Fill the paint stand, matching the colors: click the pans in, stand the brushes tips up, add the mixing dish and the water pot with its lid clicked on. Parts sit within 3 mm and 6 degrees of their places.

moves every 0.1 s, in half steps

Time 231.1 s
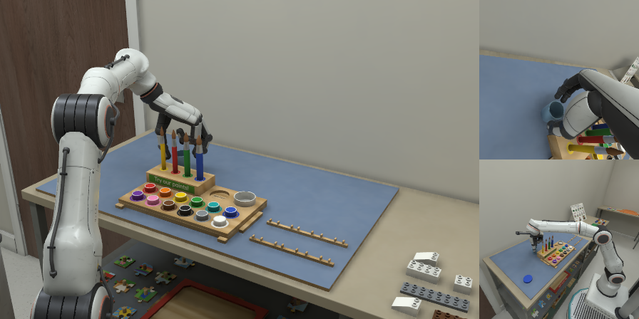C524 R458651609499600500596501527063t521524677i533608678m509608678r486557594l469555585e425586492

R501516498t500503500i500496500m500497500
R501510498t500505500i500494500m500495500
R501504498t500505500i500494500m500495500
Rt500504500i500494500m500495500
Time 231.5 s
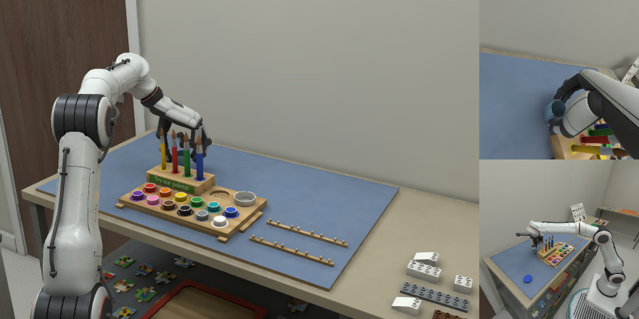C524 R458654609499600500596501527052t521529677i533602678m509603678r486557594l469555585e425586492

Rt500504500i500494500m500495500
Rt500504500i500494500m500495500
Rt500504500i500494500m500495500
Rt500499500i500499500m500495500
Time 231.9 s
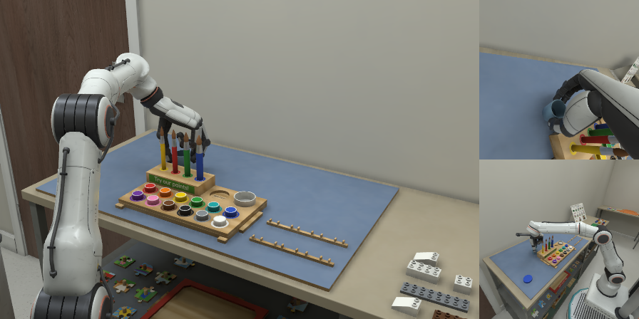C524 R458654609500600500596501527045t521531677i534596679m509597678r486557594l469555585e425586492

Rm500494500
Rt501507499i500495499m499498499r500500499l501500499
Rt501515497i500492498m499497498r500500496l501501496
R501496498t501520496i499491497m500495497
R501490498t501517497i499491498r500500496l501501496
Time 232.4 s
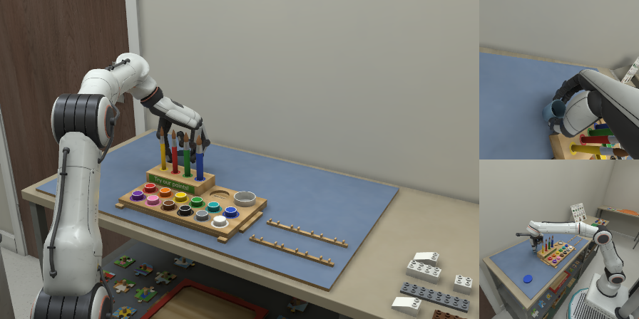C524 R458653609499600500596501527042t521532676i534595678m509596678r486557590l470556582e425586492

R501482498i498490498m500494498r500500496l501501496
R501466498t502516497r500500496
R501448498r500501496l500501497
R504424493500496500500r500501496l500501497
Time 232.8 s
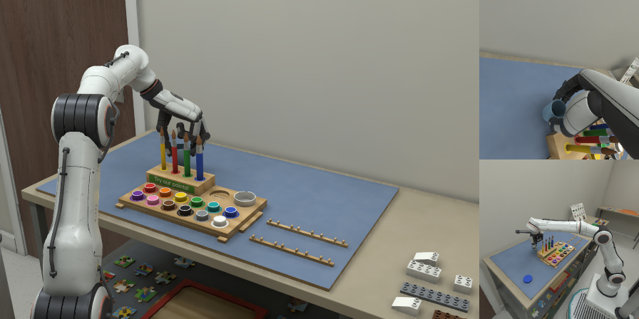C524 R458647609500600500596500527042t520533676i534595679m509596678r486557586l470557577e425586492

R508406485500492500500
R518398470500486500500r499501496l500501497
R529406456500478500500
R536414446500474500500
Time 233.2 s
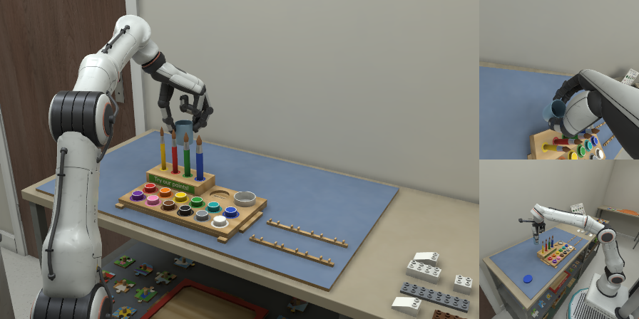C524 R462626603500600500593500537042t520533676i534595679m509596678r486558581l469559574e426582485

R540422438500472500500t503516497r500502498l500501499
R543430433502470499500
R547436426502468501500
R552448420501468502500
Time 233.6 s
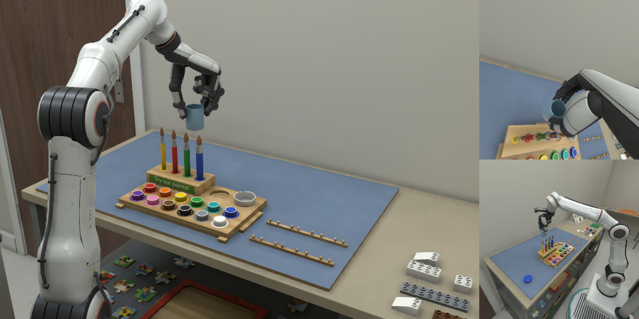C524 R471611589500600500582500558042t521533677i534595679m509595677r486560580l469560573e428576468

R553458418500470500500
R553474418502472499500
R549490423502476499500
R537508441500482500500
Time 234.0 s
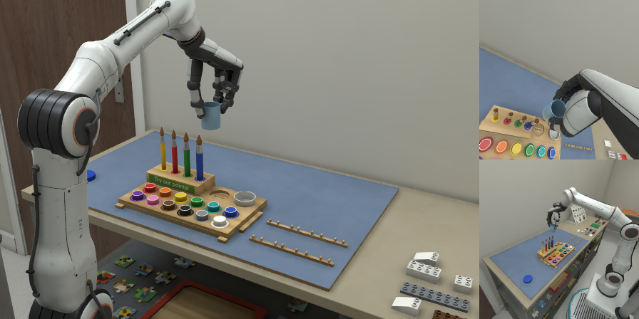C524 R483605572500600501567500574042t521533677i534595679m509595677r486560580l469560573e427573453

R526520459499486498500
R517536472499490498500
R513550480498490501500
R507572490498492501500
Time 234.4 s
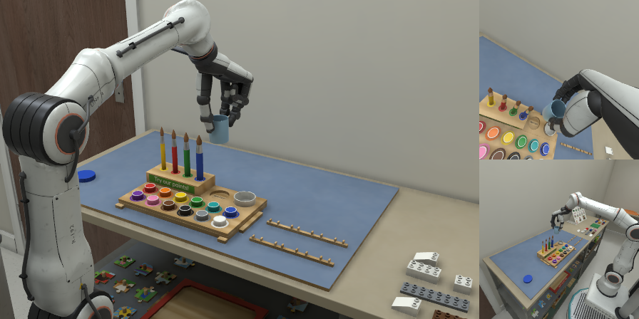C524 R487613565500600500559500580042t521533677i534595679m509595677r486560580l469560573e424573447

R503592495500494500500
R499600496
R499602496
R499586498
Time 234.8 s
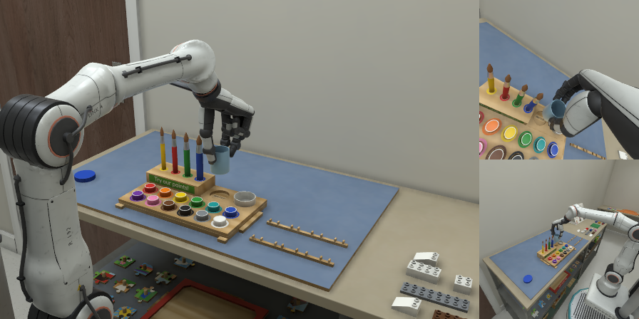C524 R487635564500600500557500582042t521533677i534595679m509595677r486560580l469560573e423573444

R500562500
R499538498
R499524498
R499512498
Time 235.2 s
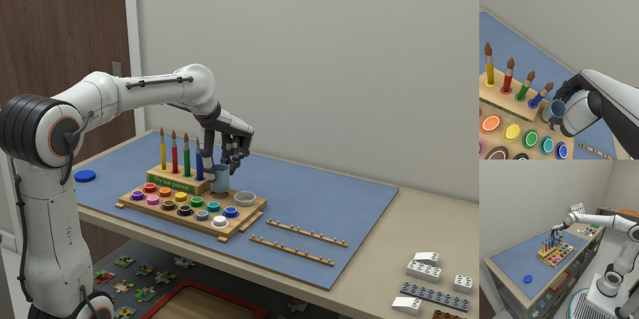C524 R487645564500600500557500582042t521533677i534595679m509595677r486560580l469560573e423573444

R500506500
hold
hold
hold
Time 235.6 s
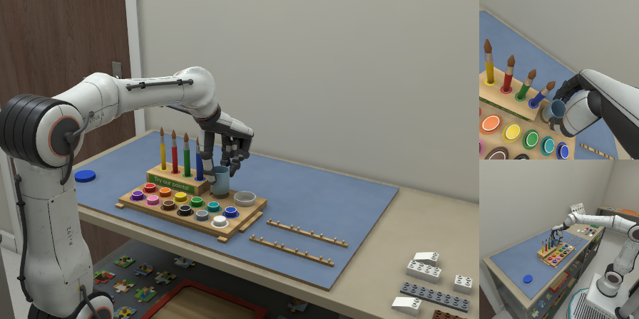C524 R487646565500600500557500582042t521533677i534595679m509595677r486560580l469560573e423573444

R503504495504500505500
R504508493509500510500
R506510492512500513500
R504508493510500512500
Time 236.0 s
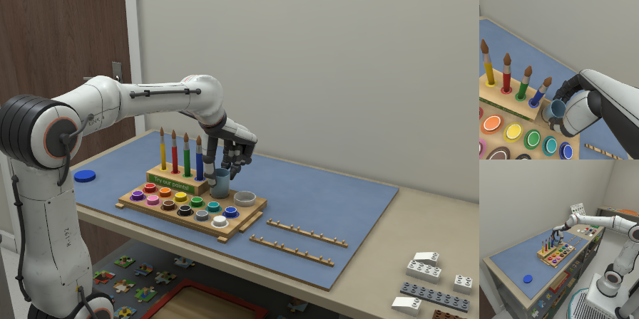C524 R488648564492599506557499582042t521533677i534595679m509595677r486560580l469560573e423573444

R503508495506500507500
R501510498
R501506498
R503502497
